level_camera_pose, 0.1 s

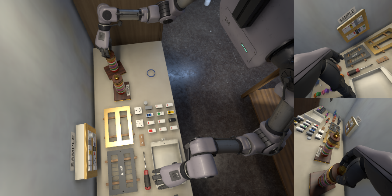R -231 841 619, 0 100 1, -24 1 -97, 32, tips 15 23 124, 23 71 125, 5 70 125, -11 40 66, -27 38 59. L 86 804 -31, 0 100 0, 95 0 30, 96, tips 15 12 123, 26 -105 124, 5 -106 125, -16 -106 122, -40 -102 103. Base. Camera 1062, 0 93 36, 100 0 0
R442710405500600501476501403032t500500500i500500500m500500500r500500500l500500500 L521701242500600500595500530096t500500500i500500500m500500500r500500500l500500500 B500500500

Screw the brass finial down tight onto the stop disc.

R442710405500600500519500402032r500500499
